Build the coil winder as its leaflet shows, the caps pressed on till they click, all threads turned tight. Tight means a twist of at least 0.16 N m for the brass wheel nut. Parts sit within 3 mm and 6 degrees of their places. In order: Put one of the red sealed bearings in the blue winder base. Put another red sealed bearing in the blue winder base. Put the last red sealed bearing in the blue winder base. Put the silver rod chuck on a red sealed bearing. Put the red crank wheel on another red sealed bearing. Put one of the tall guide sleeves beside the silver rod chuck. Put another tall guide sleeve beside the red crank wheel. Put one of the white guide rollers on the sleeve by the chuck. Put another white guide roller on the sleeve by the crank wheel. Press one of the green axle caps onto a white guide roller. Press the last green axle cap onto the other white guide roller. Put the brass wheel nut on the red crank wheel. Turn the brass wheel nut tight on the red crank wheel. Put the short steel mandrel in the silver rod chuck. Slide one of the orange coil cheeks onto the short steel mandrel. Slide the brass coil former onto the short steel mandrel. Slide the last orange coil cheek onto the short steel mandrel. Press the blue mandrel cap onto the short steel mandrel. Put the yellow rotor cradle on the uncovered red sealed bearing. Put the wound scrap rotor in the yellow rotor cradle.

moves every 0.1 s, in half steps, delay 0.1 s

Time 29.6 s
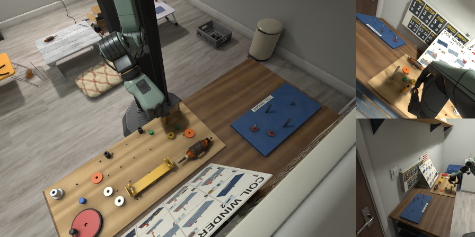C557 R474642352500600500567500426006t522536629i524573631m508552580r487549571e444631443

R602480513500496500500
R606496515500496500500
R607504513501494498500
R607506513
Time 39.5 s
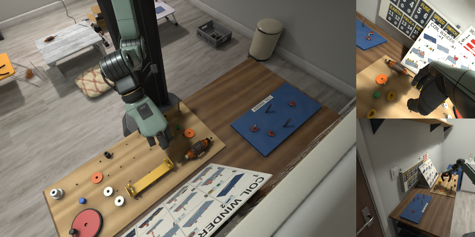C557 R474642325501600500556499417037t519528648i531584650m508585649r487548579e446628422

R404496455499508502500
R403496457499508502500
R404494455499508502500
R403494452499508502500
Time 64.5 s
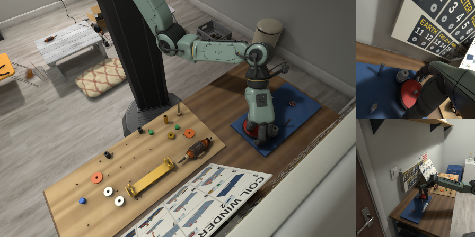C557 R563656340500600500505500400103t519495649i531617650m509617650r487548577e488616418

R500466500
R500462500
R500458500
R498464499
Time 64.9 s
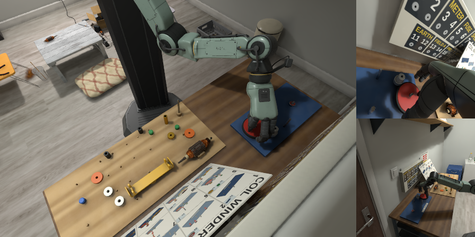C557 R564649340500600500505500400102t519496649i531617650m509617650r487548580e489615417

R498482499
hold
hold
R476500495i500498500m500499500
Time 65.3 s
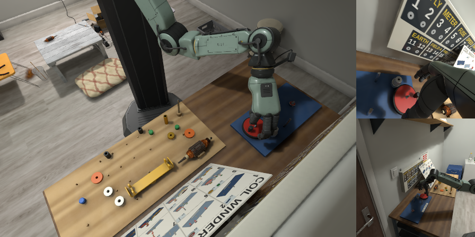C557 R563644340500600500505500400102t519496649i531617650m509617650r487548580e490614416

R445500490t500503500i500495500m500495500
R420500487500498500500t500507500i500492500m500492500
R406498484t500510500i500490500m500490500
R398500483500498500500t500510500i500490500m500489500
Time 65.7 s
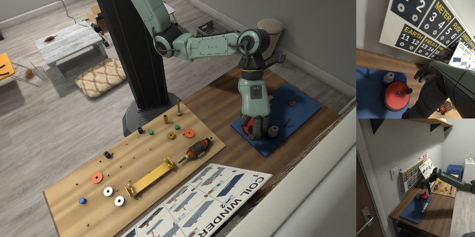C557 R553644338500600500506500400093t519499649i531612650m508612650r487548580e483618417

R398502483t500510500i500490500m500489500
R398502483499498502500t500509500i500490500m500489500
R396500482501498503500t500509500i500489500m500490500
R395500484502498501500t500509500i500489500m500490500
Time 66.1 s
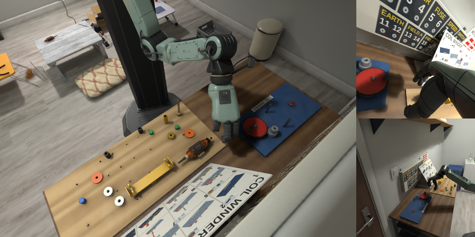C557 R530644334501600500507499400067t519512649i531598650m508598650r487548580e469624421

R398500483500498500500t500509500i500489500m500489500
R398500483499498502500t500509500i500489500m500489500
R398500483499496502500t500510500i500495500m500495500
R398500483t500510500i500496500m500496500
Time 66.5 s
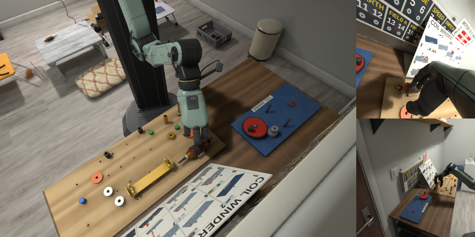C557 R506644331500600500509500400042t519523649i531584650m508584650r487548580e458627425

R396500482500498500500t501507498i499495499m500495499r500500499
R396500482t500501500i500499500m500499500r500501500
R398500483501498503500t500501500i499500500m500499500
R398500483501496503500t501510498i499497499m500496499r500500498
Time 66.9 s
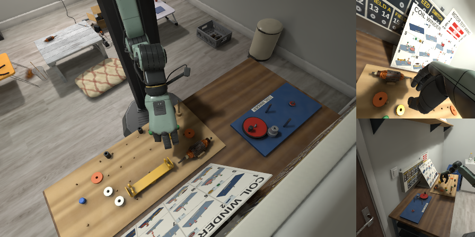C557 R483644327501600500512500401027t520532648i531578649m508579649r487548579e450629428

R398500483t500501500i500500501m499500500r500499500
R396500482499498502500i501501500m500502500r500500501
R396500482m500503501
R398500483499498502500i500501500
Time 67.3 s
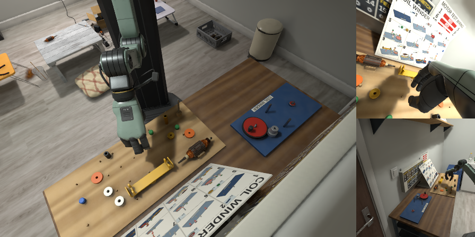C557 R460644323500600500514500401025t520535648i531579650m508579649r487548579e445629427

R399500483
R406502484
R416504485500498500500
R436508490
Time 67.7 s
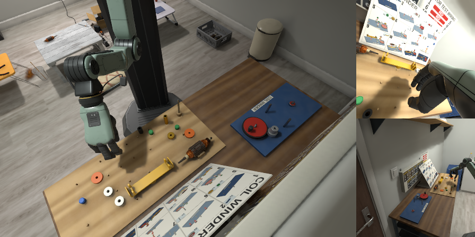C557 R437644319500600500516500401028t519533649i531580650m508580650r487549580e439628423

R459510494
R479506497
hold
hold
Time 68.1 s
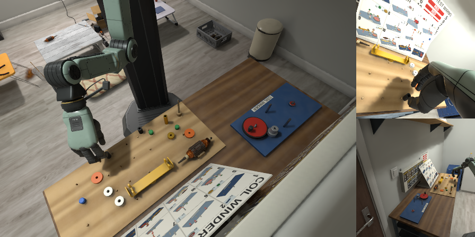C557 R427646318501600500517500401028t519533649i531580650m508580650r487549580e436627421

hold
R500522500
R500540500
R500542500
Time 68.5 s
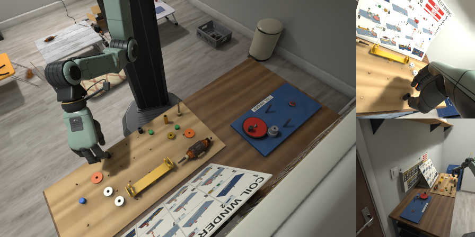C557 R427648317500600500517500401028t519533649i531580650m508580650r487549580e437627422

R500536500
R502528501
R502518501
R500508500
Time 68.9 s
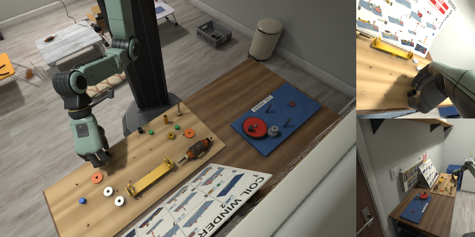C557 R427656318500600500516500401028t519533649i531580650m508580650r487549580e437628425

hold
hold
R500500500t500502500i500498500m500498500
Rt500506500i500495500m500495500
Ri500495500m500494500
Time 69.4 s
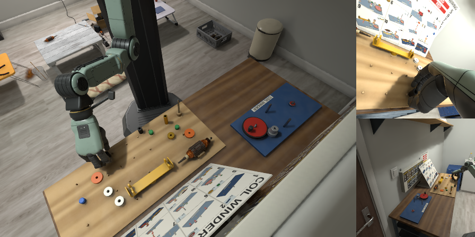C557 R427657318500600500516500401026t519534649i531579650m508579650r487549580e437628425

Rt500505500i500494500m500494500
Rt500504500i500494500m500494500
Rt500504500i500494500m500494500
Rt500504500i500494500m500494500
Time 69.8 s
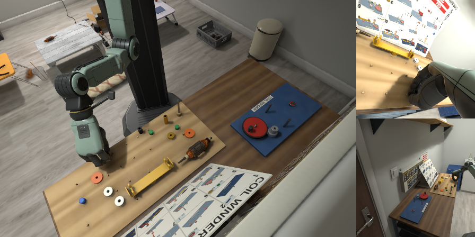C557 R427657318500600500516500401013t520540649i531572650m508572650r487549580e437628425

Rt500502499i500499499m500499499
Rt500508498i499497499m500497498r500500498
Rt501514496i499495498m499495497r500500496
R500498500t501516495i499493498m499493497
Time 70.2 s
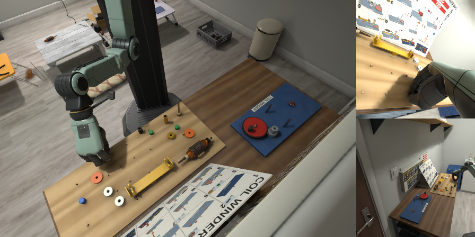C557 R427657318500600500516500401009t520541649i531570650m508570650r487549579e437628425

R500484500t501514495i499493497m500492496r500500496
R506466501i498491497m500491496r500500497
R527458504500498500500t500513496r500500497
R551458509500496500500r500500497
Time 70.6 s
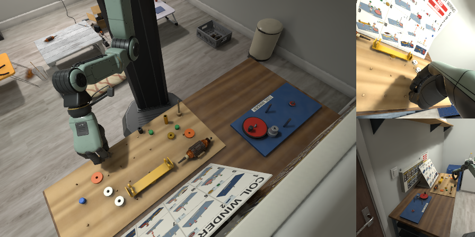C557 R428652318500600500517499401006t521543648i531568650m508569650r487549574e437628424

R578466513500496500500i498493497r500501497
R597478515500494500500
R603488516500494500500m500493497r500501497
R602492517500494500500
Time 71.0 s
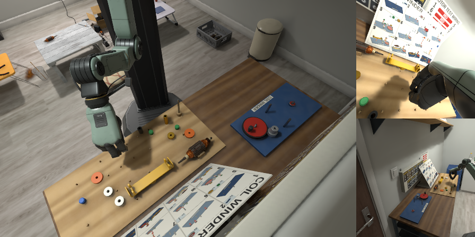C557 R447646320500600499520499402006t521543648i530568650m508568649r487550571e441628425

R602494517501492498500
R602494517501492498500t499514495r500501498
R602494517499492497500
R603494516499490497500
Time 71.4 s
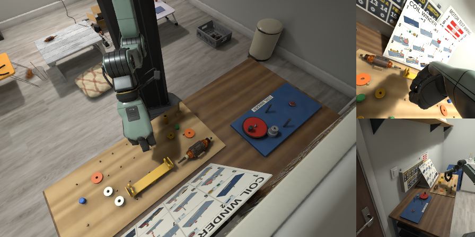C557 R470644324499600499525499403006t520543648i530568650m508568650r487551568e446629427

R603494516498490499500
R602494517498492499500
R602494517501492498500
R602494517501490498500
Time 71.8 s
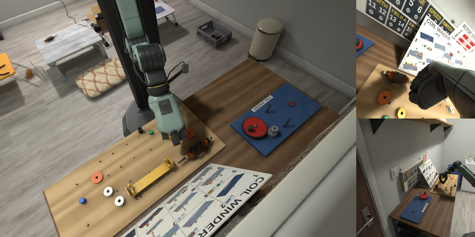C557 R493643328500600498532498405006t520543648i530568650m508568650r487551567e451628427

R603494516499490497500
R603494516499490497500
R602494517499490497500
R602494517499492497500
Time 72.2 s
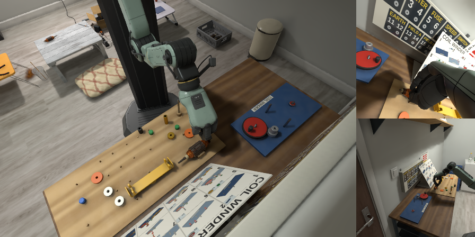C557 R516642332500600498539498408006t520543648i530568650m508569650r487551567e458627423

R602494517498492499500
R602494517498490499500
R602494517501490498500
R603494516501492498500
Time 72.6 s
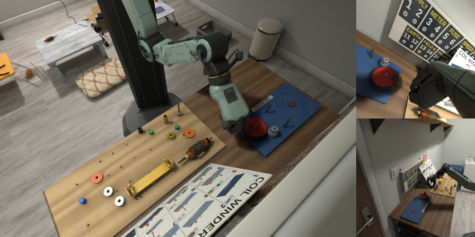C557 R540641335500600497545497411006t520543648i530568650m508568650r487551567e468624419

R603494516499492497500
R602492517499492497500
R601492517499494497500
R601494517499494497500
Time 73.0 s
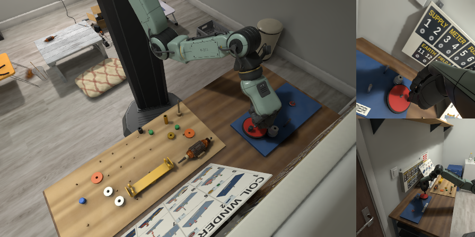C557 R563639339501600497550497413006t520543648i530568650m508568650r487551567e481618415

R601496517499494497500t498514495i499493498r500501500
R595496514498494499500
R581498512498494499500
R560502508
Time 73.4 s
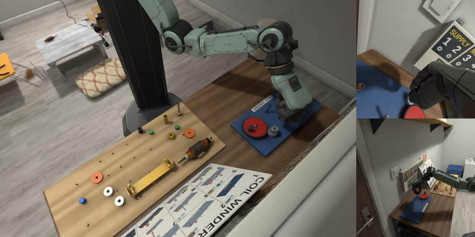C557 R585639343501600497554497416006t520543648i531568650m508569650r487552567e495610413

R537506506499498497500
R521510503
R508508502
hold
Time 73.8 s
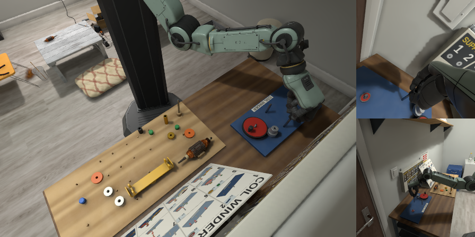C557 R593640344502600497555497417006t520543648i531568650m508569650r487552567e500606412

hold
hold
hold
R501504498
R501508498
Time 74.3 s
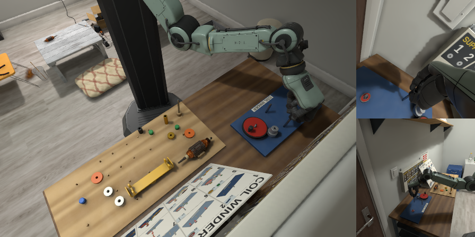C557 R593641344502600497555496417006t520543648i531568650m508569650r487552567e500606412

R500508500
R500510500
R500512500
R500510500
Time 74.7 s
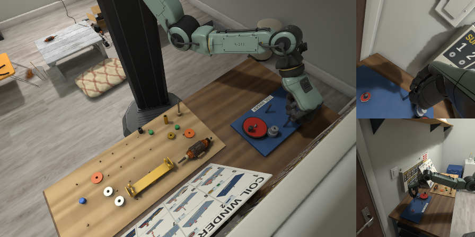C557 R593643344502600497555496417006t520543648i531568650m508569650r487552567e500606413

R500510500
R500510500
R500510500
R500510500
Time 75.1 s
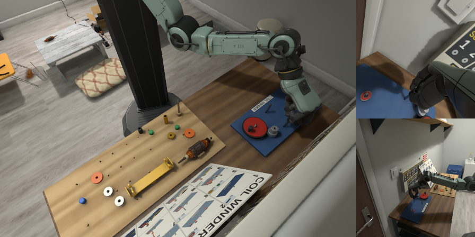C557 R593645344502600497555496417006t520543648i531568650m508569650r487552567e500606413

R500512500
R500512500
R500510500
R500510500
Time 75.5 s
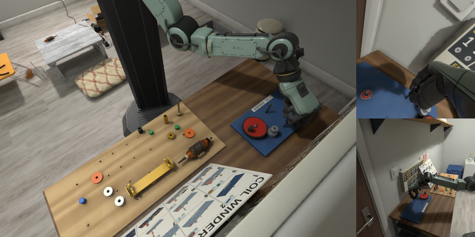C557 R593648344502600497555496417006t520543648i531568650m508569650r487552567e499607413

R500512500
R500512500
R500510500
R500510500
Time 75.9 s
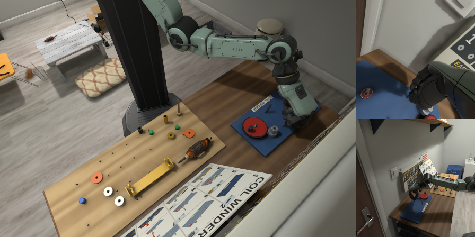C557 R593650344502600497555496417006t520543648i531568650m508569650r487552567e499607413

R500512500
R500512500
R500510500
R500512500
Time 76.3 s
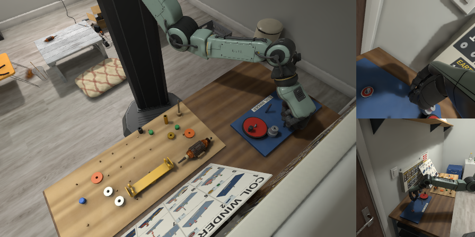C557 R593653344502600497555496417006t520543648i531568650m508569650r487552567e499607413

R500512500
R500512500
R500510500
R500510500
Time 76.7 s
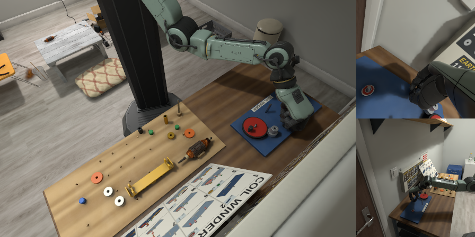C557 R593655344502600497555496417006t520543648i531568650m508569650r487552567e499608413

hold
hold
hold
Rt499507498i499497499m500496499
R500498500t500501500i500499500m500499500
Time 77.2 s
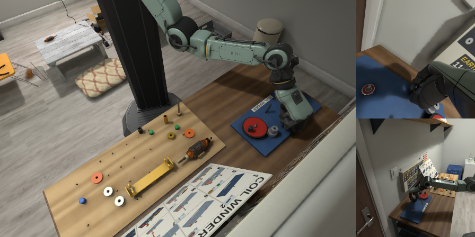C557 R593656344502600497555496417006t520543648i531568650m508569650r487552567e498608414

Rt500499500i500501500m500501500
hold
Rt500500499i500501499m500501499
R500498500t500499500i500501500m500501500
Rt500495500i500506500m500505500r500500501
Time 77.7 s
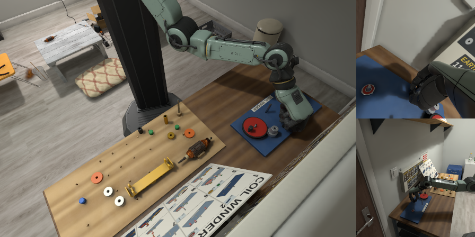C557 R593656344502600497555496417010t520541648i531569650m508571650r487552567e498608414

R500496500t500490500i500511500m500510500r500498505
R500486500t500492500i500509500r500499506
R500472500t500497500i500504500m500504500r500499506
R500456500r500499506
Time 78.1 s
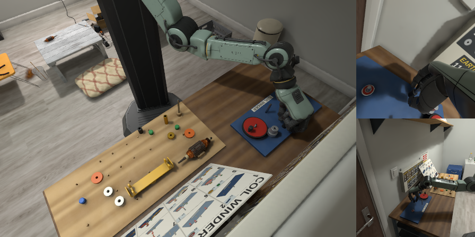C557 R593655344502600497555496417025t519534648i531578650m508578650r487551570e499608413

R494442499r500498505
R471432500r500498504
R445432499502502501500
R419452499
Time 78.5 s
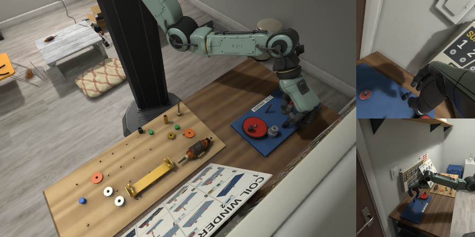C557 R591642344502600496555496417028t520533648i531579650m508580650r487548578e498608413

R402476498501502503500r500500501
R394498499501504503500
R395506497
R393510496502504501500
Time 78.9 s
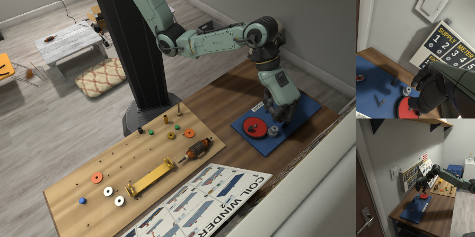C557 R570636344502600496553496415028t520533648i531579650m508580650r487548580e486616416

R393508498504504502500
R393510498503504504500
R393510498
R393510498501504503500
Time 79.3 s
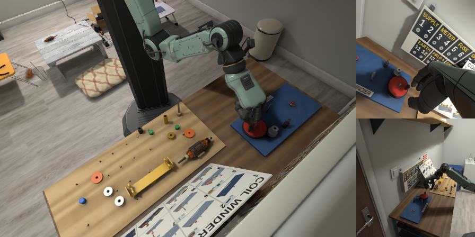C557 R547637343502600497551496414028t520533648i531579650m508580650r487548580e472623420

R394510499
R394510499503504504500
R393508498
R393508496502504501500
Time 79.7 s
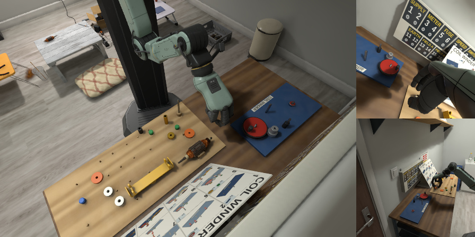C557 R523639343501600498549497413028t520533648i531579650m508580650r487548580e459628427

R395510497502504501500
R394510499501504503500
R394508499501504503500
R394508499501504503500
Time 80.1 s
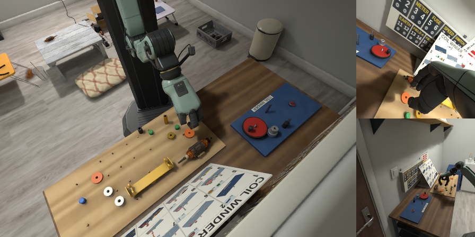C557 R499641343501600498547498412028t520533648i531579650m508580650r487548580e450630434

R394508499501504503500
R397508498
R397510498502502501500
R403510499501504503500
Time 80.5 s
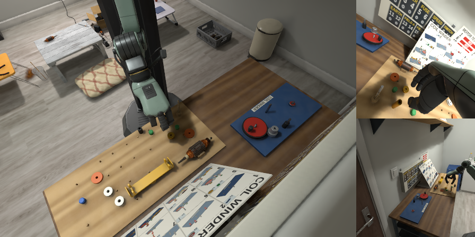C557 R476642343501600499545498411028t520533648i531579650m508580650r487548580e445631440

R417512498
R438514500501502503500
R459514498
R478508499
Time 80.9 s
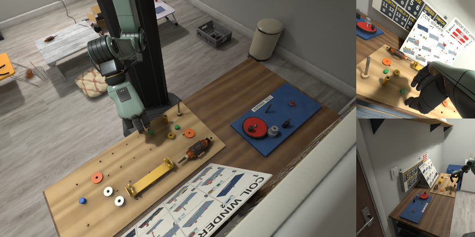C557 R457645343501600499543499410028t520533648i531579650m508580650r487548580e443631443

hold
hold
hold
R501520498
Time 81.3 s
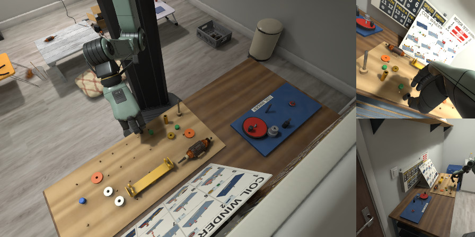C557 R454646343500600499543500410028t520533648i531579650m508580650r487548580e443631443

R501542498
R500544500
R499536502
R499526502500500500500
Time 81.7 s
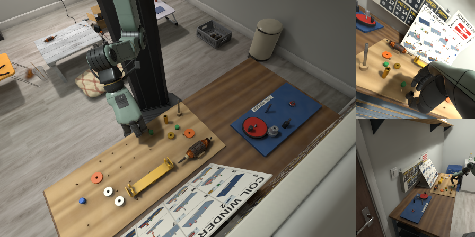C557 R454653342500600500543500410028t520533648i531579650m508580650r487548580e443631446

R500518500
R502510501
hold
R500500500
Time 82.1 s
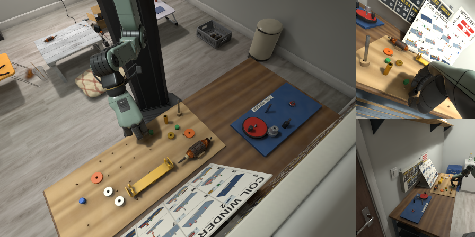C557 R455657342500600500543500410028t520533648i531579650m508580650r487548580e443631448

hold
Rt500501500i500499500m500498500
Rt500504500i500496500m500495500
Rm500495500
Rt500504500i500496500m500495500
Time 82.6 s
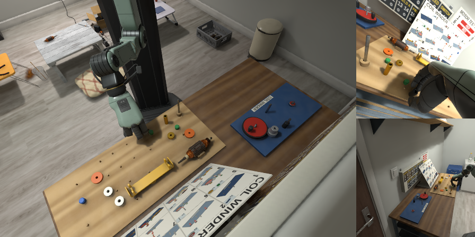C557 R455657342500600500543500410022t520535648i531577650m508576650r487548580e443631448

Rt500503500i500496500m500495500
Rt500503500i500496500m500495500
Rt500503500i500496500m500495500
Rt500503500i500496500m500495500
